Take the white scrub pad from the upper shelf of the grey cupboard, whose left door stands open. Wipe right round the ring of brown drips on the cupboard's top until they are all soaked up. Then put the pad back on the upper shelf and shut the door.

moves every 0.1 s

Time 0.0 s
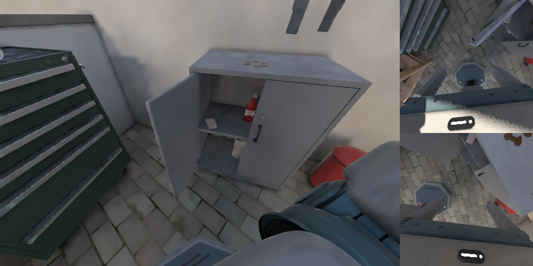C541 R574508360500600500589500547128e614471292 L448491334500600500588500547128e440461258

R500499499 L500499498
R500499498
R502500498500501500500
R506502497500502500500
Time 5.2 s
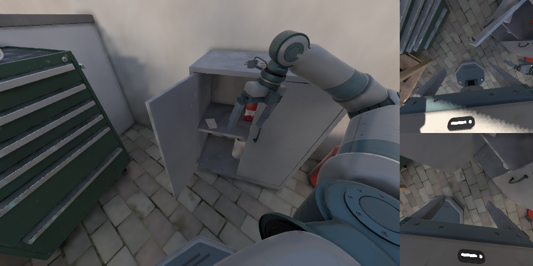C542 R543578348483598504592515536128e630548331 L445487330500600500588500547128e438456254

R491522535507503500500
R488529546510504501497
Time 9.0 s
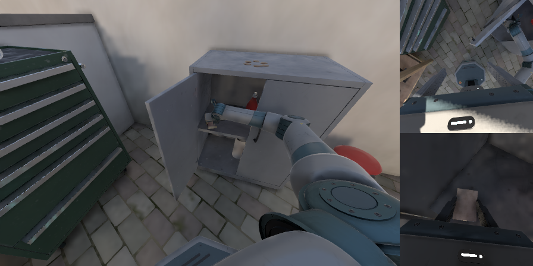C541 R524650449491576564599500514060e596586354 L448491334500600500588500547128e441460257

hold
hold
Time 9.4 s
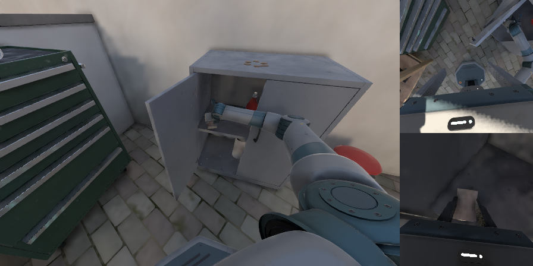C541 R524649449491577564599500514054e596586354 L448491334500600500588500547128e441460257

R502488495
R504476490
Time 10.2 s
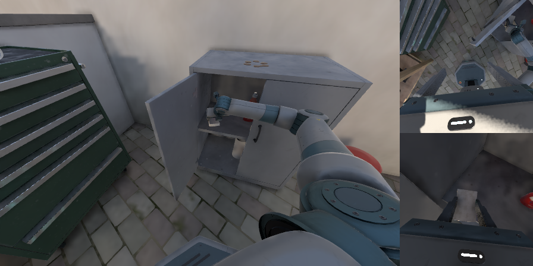C541 R525630432490576564599500514054e607577351 L448491334500600500588500547128e440460257

R497457439500499500500
R498454441
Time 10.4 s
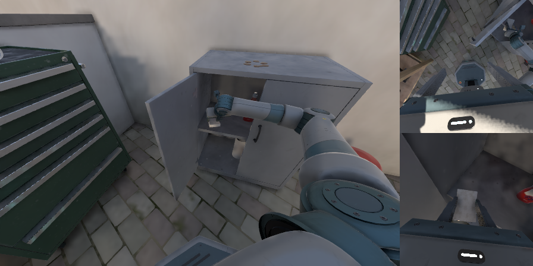C541 R524623422490576564599500514054e610575349 L448491334500600500588500547128e440460257

R500449446500498500500
R503445451499497499500e514476496
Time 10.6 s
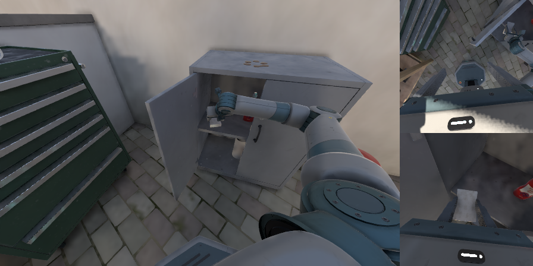C541 R524616414490576564599501515054e612573349 L448491334500600500588500547128e440460257

R507439459499495499500e514472495
R510435467499494499500e515469494
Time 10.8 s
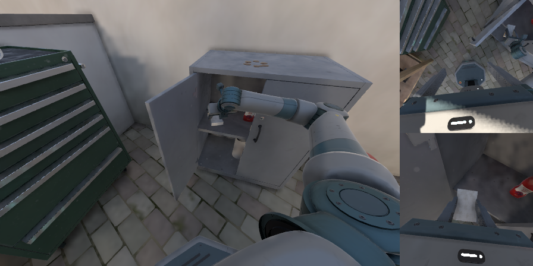C541 R524607407488576564598500518054e614568348 L448491334500600500588500547128e440461257

R513432475499493499500
R514430482500493500500
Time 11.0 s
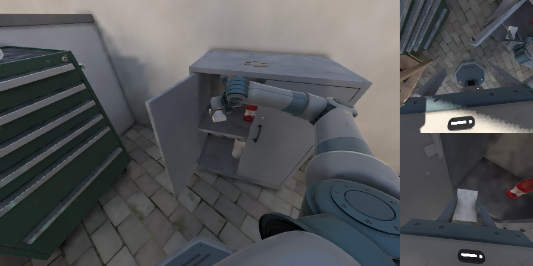C541 R526597403486576563598500521054e617563347 L448491334500600500588500547128e440461258

R516429487500492500500
R517428490500492500500
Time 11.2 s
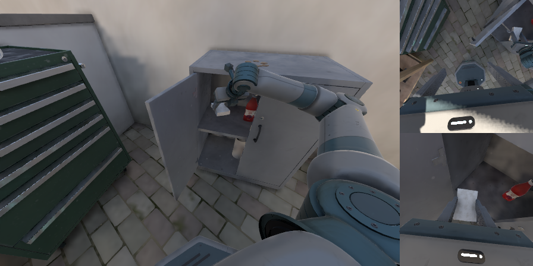C541 R529586401484576563597500525054e619559345 L448491334500600500588500547128e441461258

R517428491500492500500
R517428492500492500500
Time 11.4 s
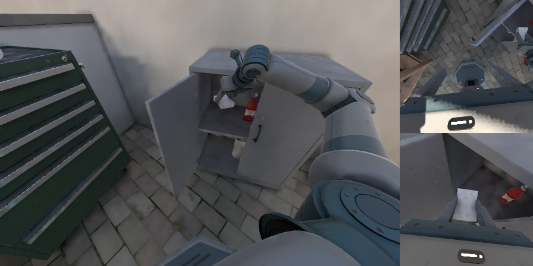C541 R532574399481576562596500529054e621555344 L448491334500600500588500547128e440461258

R517428492500492500500
R518428492500492500500
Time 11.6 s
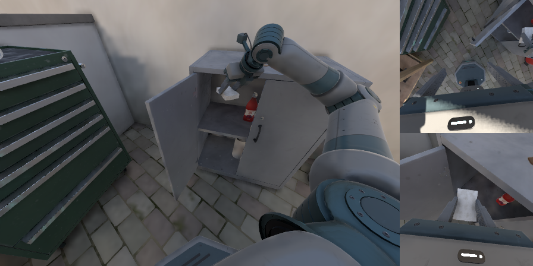C541 R534563398478576561594500533054e622552343 L448491334500600500588500547128e440461258

R519429494500491499500e500477499
R522430497500491499500
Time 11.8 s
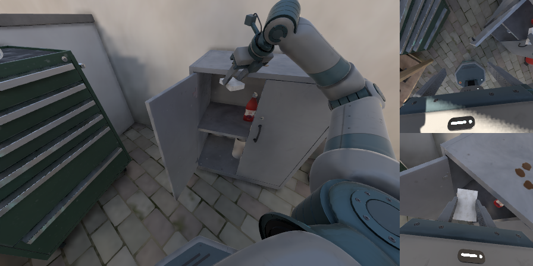C541 R537552397476576560593500538054e622548343 L448491334500600500588500547128e440461258

R528435504500492500500
R535442513500493500500
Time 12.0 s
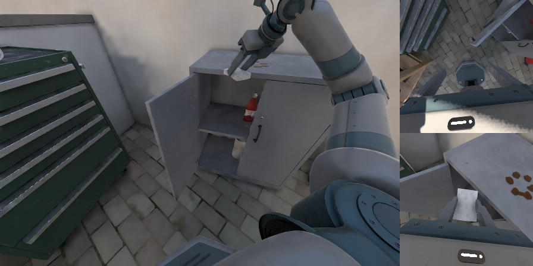C542 R538538394473577558590500543054e619541340 L445487330500600500588500547128e438456254

R542454525500495500500
R547468535501496500500
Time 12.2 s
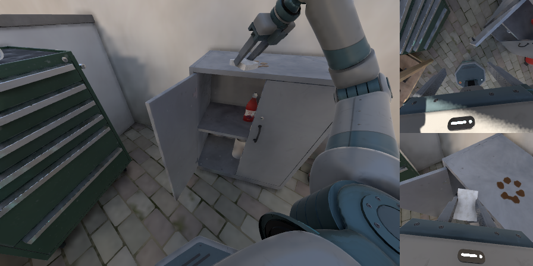C542 R544530398470577557589500546054e619539340 L445487330500600500588500547128e438456254

R549483543
R550495548501499500500
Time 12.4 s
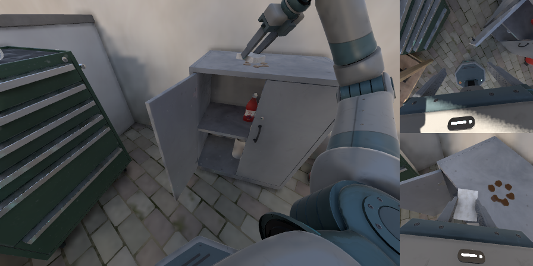C542 R552526404469577556588501548054e620539339 L445487330500600500588500547128e438456254

R550503551
R550507552
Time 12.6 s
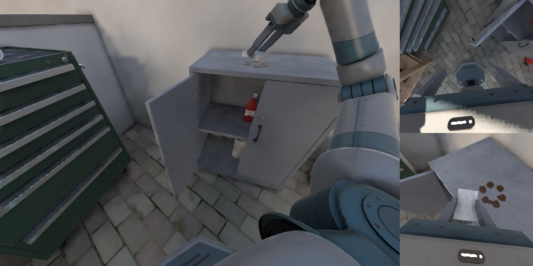C542 R560527412468577556587501549054e621539338 L445487330500600500588500547128e438456254

R549509552e502503498
R547509549e498500502
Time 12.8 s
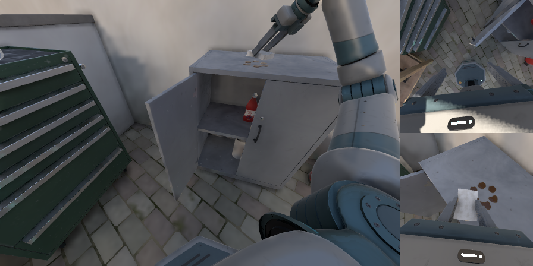C542 R567528420468577555587501549054e621540338 L445487330500600500588500547128e438456254

R540507541e497500502
R530506532e496499503
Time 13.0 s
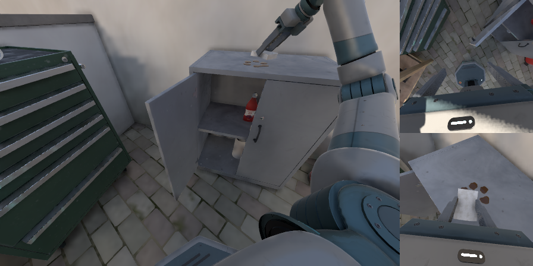C542 R574529427468577555587501549054e621539338 L445487330500600500588500547128e438456254

R519503520
hold
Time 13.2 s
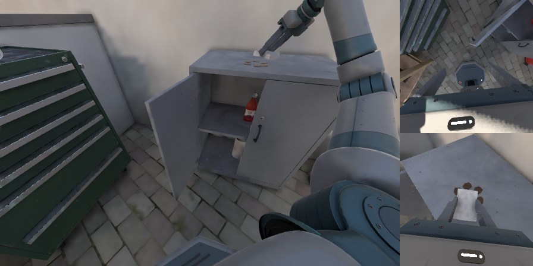C541 R581534435468577556588501548054e623543341 L448491334500600500588500547128e440460257

hold
hold
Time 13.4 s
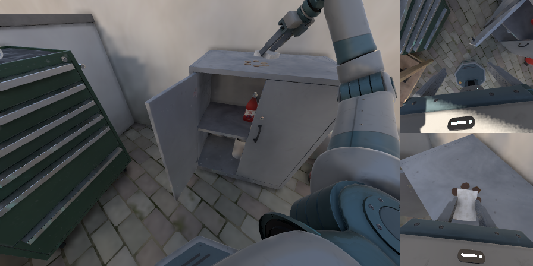C541 R582534435469577556588500548054e623543341 L448491334500600500588500547128e440460257

hold
hold
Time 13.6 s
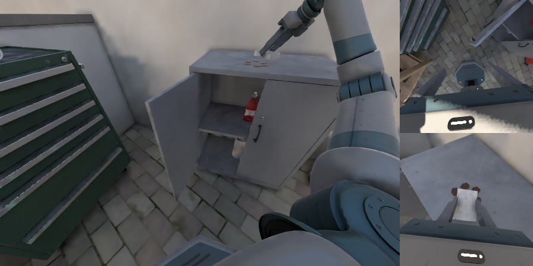C541 R582534436469576557588500548054e623543341 L448491334500600500588500547128e440460257

R505508504
R510517508
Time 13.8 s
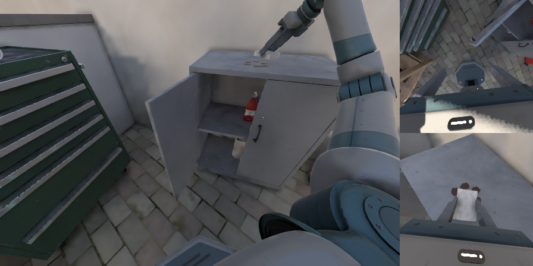C541 R583535436469576557588500548054e623543341 L448491334500600500588500547128e440460257

R516524514
R517526518
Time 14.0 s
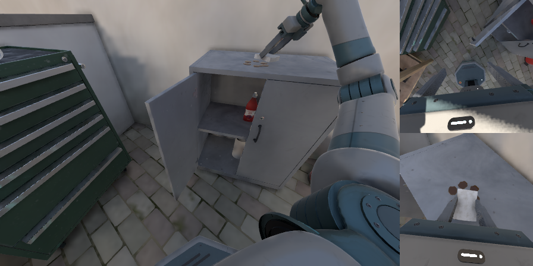C541 R585539438469576557588500548054e624545341 L448491334500600500588500547128e440460257

R516522522
R513517526
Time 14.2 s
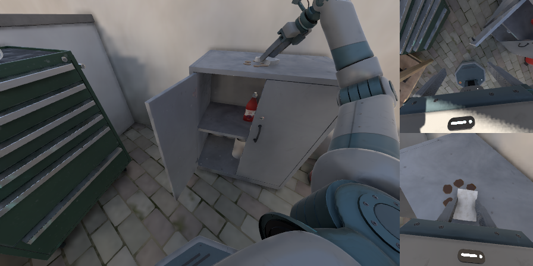C541 R588543441469577556588500548054e624546340 L448491334500600500588500547128e440460257

R507510529
R501504531
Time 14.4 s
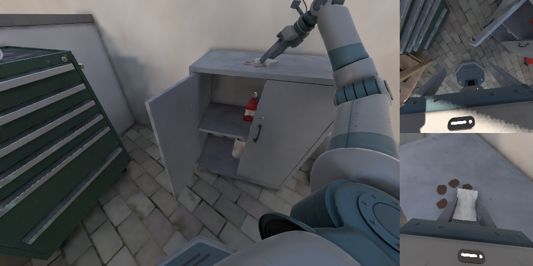C541 R589545446469576556588501548054e622546342 L448491334500600500588500547128e440460257

R493500531
R487499530
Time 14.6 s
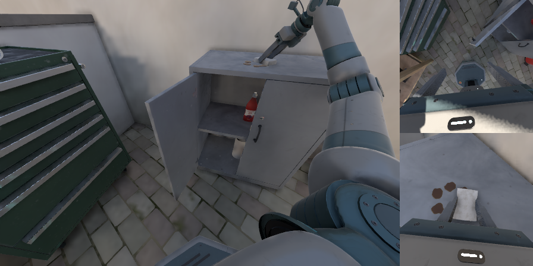C541 R589545451469576556588501548054e618544346 L448491334500600500588500547128e440460257

R480499527
R475499522
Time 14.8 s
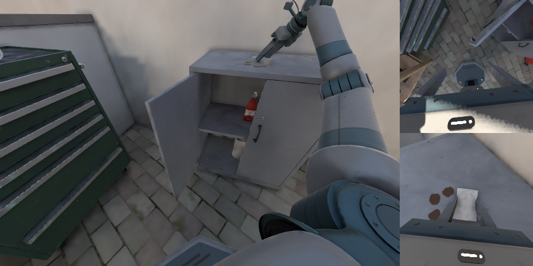C541 R586545456469577556588501548054e613543349 L448491334500600500588500547128e440460257

R470499515
R467499508
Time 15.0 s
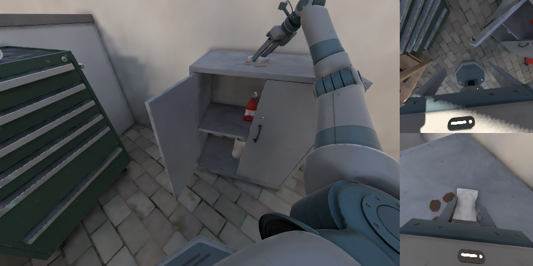C541 R582545459469577556588500548054e609542351 L448491334500600500588500547128e440460257

R465499500
R466499493 L500499498
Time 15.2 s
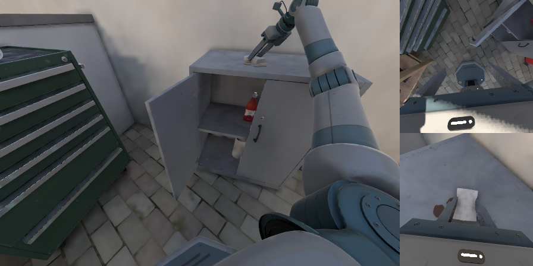C541 R577546460469577557588500548054e607542353 L448491334500600500588500547128e440460257

R468499485e504506498
R472499478
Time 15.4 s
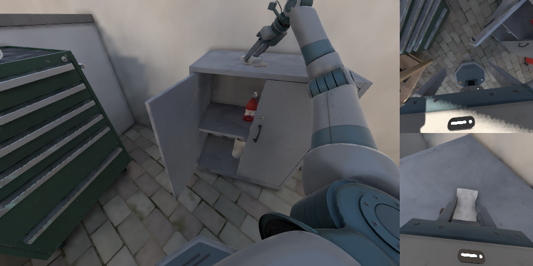C541 R572545458470576557588500547054e608543353 L448491334500600500588500547128e440460257

R478499472
R483499468
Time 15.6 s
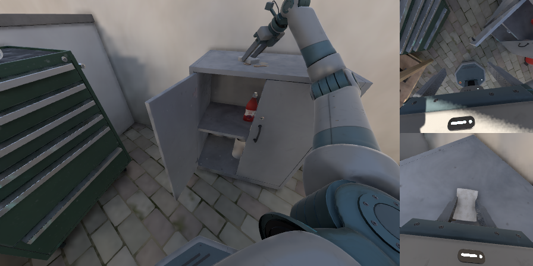C541 R568546455470576557588499547054e610545351 L448491334500600500588500547128e440460257

R490499466
R498499464
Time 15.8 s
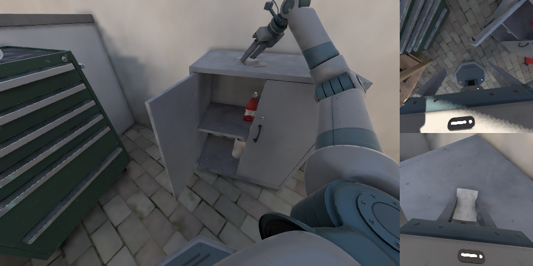C541 R566546450470576557588500547054e613546349 L448491334500600500588500547128e440460257

R507499465
R514499467
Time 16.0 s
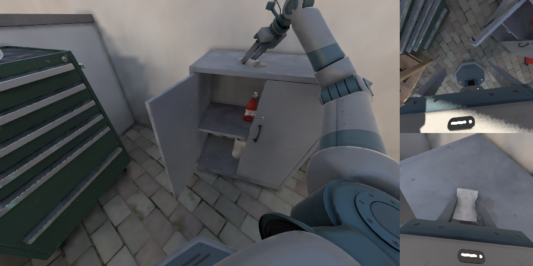C541 R566546444470576557588500547054e617547347 L448491334500600500588500547128e440460257

R521499472
R525499477
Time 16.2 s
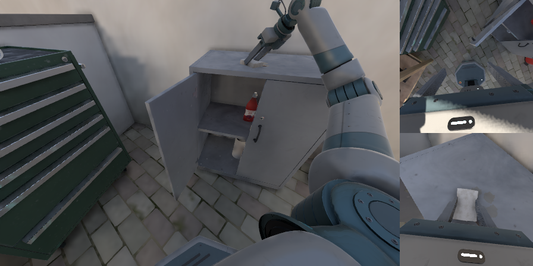C541 R569546440470576557588500547054e621548343 L448491334500600500588500547128e440460257

R529499483
R533499490
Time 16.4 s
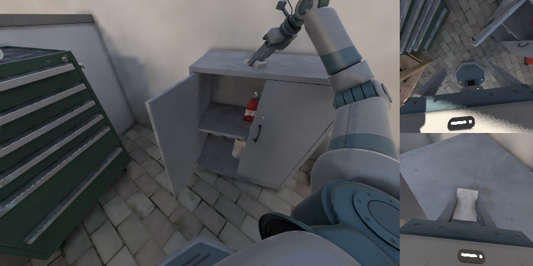C541 R573546437469576557588500547054e625548341 L448491334500600500588500547128e440460257

R534499498
R533499506
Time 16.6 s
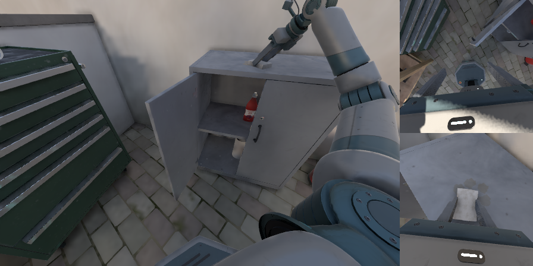C541 R579546436469576557588500548054e627548339 L448491334500600500588500547128e440461257

R531499513500500499500
R527499519
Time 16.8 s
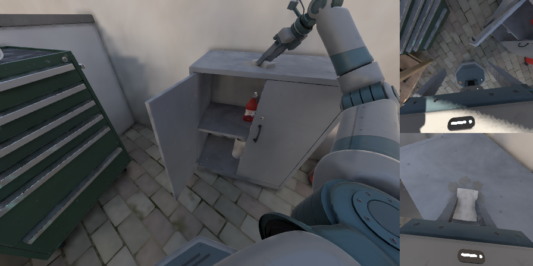C541 R584546438469576557588500548054e627548338 L448491334500600500588500547128e440461258

R521499525
R515499530
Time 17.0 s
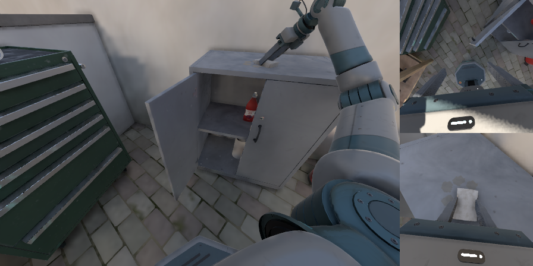C541 R588546441469577557588500548054e625548340 L448491334500600500588500547128e440461257

R507499532
R500499533
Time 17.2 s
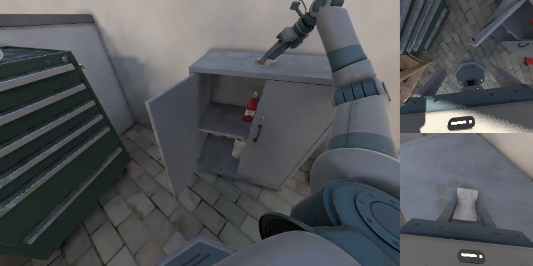C541 R590546446469577556588500548054e622547343 L448491334500600500588500547128e440460257

R491498532e471489521
R484498530e470488521
